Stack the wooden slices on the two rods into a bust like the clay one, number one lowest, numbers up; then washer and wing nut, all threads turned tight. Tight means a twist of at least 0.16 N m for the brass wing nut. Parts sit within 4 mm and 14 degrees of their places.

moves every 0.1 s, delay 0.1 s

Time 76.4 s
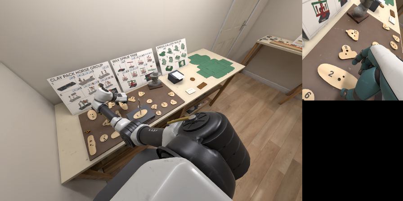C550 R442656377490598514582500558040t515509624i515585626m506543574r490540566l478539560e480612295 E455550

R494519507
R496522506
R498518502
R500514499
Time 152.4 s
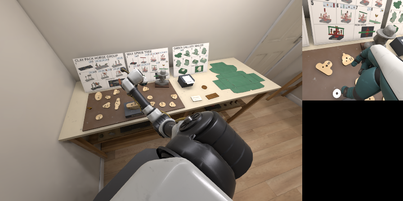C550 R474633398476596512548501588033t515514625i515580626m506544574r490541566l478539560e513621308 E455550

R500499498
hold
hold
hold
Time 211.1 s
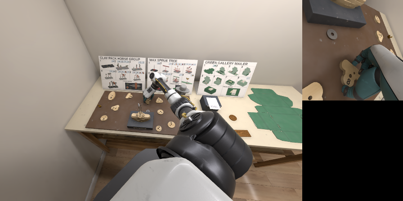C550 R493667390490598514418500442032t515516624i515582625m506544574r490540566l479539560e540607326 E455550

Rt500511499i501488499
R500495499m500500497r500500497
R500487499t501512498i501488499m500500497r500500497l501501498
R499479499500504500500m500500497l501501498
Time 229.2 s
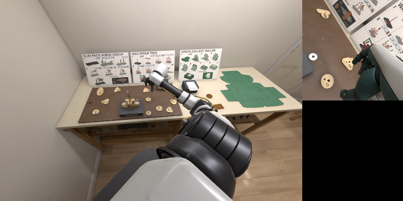C550 R497636397499600498440501580043t515507625i515586625m506543574r490541566l478540560e565602319 E455550

hold
hold
hold
hold
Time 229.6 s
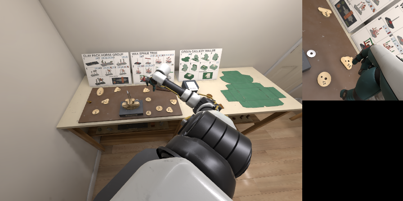C550 R498636398499600499439500579043t515507625i515586625m506543574r490541566l478540560e567600320 E455550

hold
R500499500
hold
R499498500
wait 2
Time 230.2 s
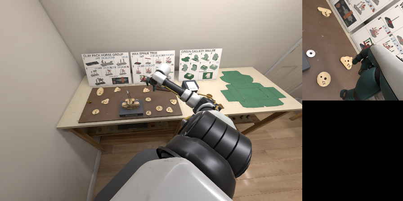C550 R499636398499600499439500579043t515507625i515586625m506543574r490541566l478540560e566600320 E455550

hold
B502500502
B509500510
B518499521
B527499531
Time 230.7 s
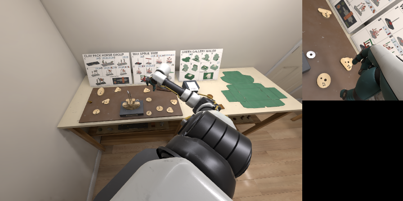C550 R498636399498600499439500579043t515507625i515586625m506543574r490541566l478540560e563601323 E455550

B535499539
B542500546
B545500550
B546500551
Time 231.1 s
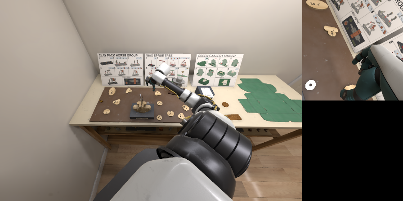C550 R498637399499600499439500579043t515507625i515586625m506543574r490541566l478540560e561601323 E455550

B545499551
B542499548
B538500543
B531500535
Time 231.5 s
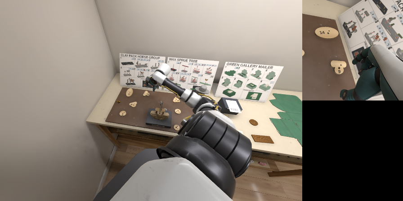C550 R499637398499600498439501579043t515507625i515586625m506543574r490541566l478540560e564600321 E455550

B522499525
B512499514
hold
hold
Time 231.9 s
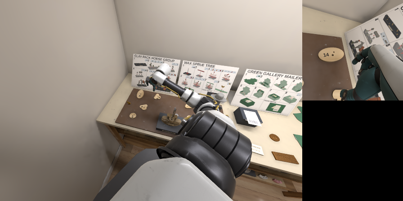C551 R499637398499600498439501579043t515507625i515586625m506543574r490541566l478540560e569600318 E455550

hold
hold
hold
hold
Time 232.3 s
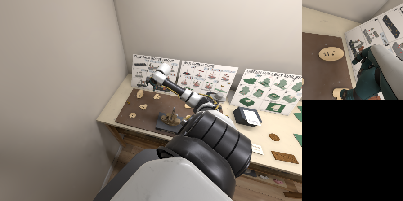C550 R498636399499600499439500579043t515507625i515586625m506543574r490541566l478540560e566600320 E455550

hold
hold
hold
R507504502500497500500
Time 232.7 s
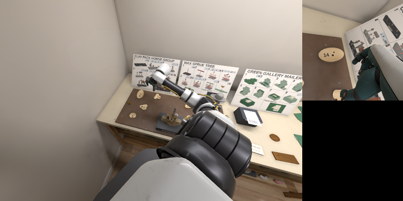C550 R499636398499600499439500579043t515507625i515586625m506543574r490541566l478540560e566600320 E455550

R514511507500493500500
R524520509500490500500
R529525508500489500500
R531528506501489499500
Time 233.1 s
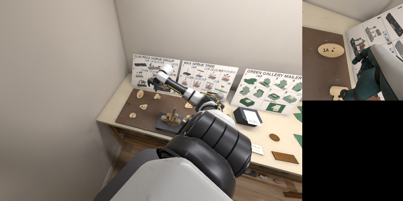C550 R505642401499600498431501573043t515507625i515586625m506543574r490541566l478540560e572595320 E455550

R528528504502490499500
R520525502501493499500
R512519500
R504509499501499500500
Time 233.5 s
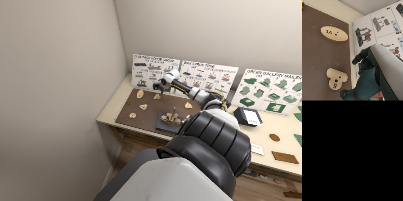C550 R515654403500600499423501564043t515507625i515586625m506543574r490541566l478540560e573595319 E455550

R501502499
hold
hold
hold
hold
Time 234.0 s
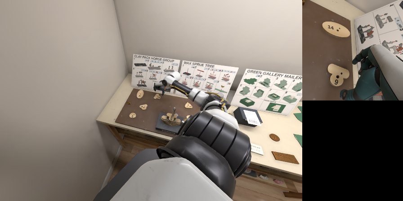C550 R516655403500600500423500564043t515507625i515586625m506543574r490541566l478540560e573595319 E455550

hold
R498498499
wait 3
R497505496499497500500t500502500i500497500r500500499l500500499
R495511494499494500500t500507500i500493500m500500498r500500498l501500498
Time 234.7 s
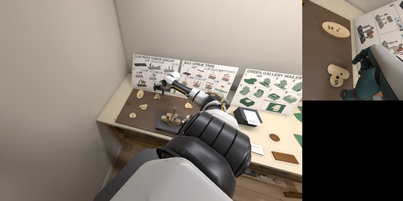C550 R516655403500600500423500563043t515507625i515586625m506543574r490541566l478540560e572596319 E455550

R495516493500493500500t500502500i500498500m500500499r500500499l501500500
R496517495500494500500t500499500i500502500m500500501
R497516496m500500501r500500501
R498512498
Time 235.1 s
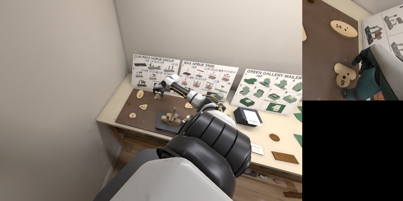C550 R514661401500600500418500557038t515510625i515583626m506543573r490540565l479539559e569600318 E455550

R500509499
R500508499
hold
hold
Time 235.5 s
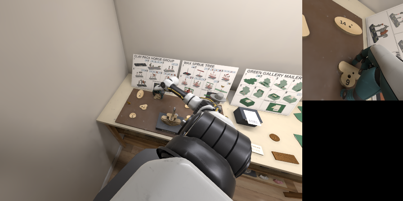C550 R514667401500600499417500556041t515508625i515585625m506544574r490540566l479539560e566603317 E455550

hold
hold
Rt500504500i500495500
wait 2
Rt500503500i500495500
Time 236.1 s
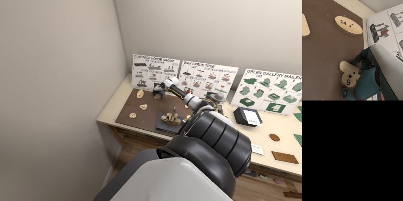C550 R514667401500600500417500556036t515512625i515582625m506544574r490540566l479539560e566603317 E455550

Rt500503500i500495500
Ri500495500
Rt500503500i500495500
Rt500503500i500495500
Rt500504500
Rt501501500i501497500
R500500499t501505499i501493499m500500498r500500498l500500498
Rt501510499i501488499m500500497r500500497
R499498499m500500497l500500497
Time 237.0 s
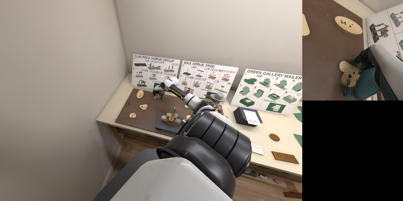C550 R514667401500600500417500556031t515516624i515580625m506544573r490540564l479540558e566603317 E455550

R500491498t500511498i501486498m500500497r500500497
R499481499500501499500t500511498m500500497r500500497l501500498
R494466501501504500500t500512498m500500497l501500498
R486455502500509500500m500500497r500500497l500500498
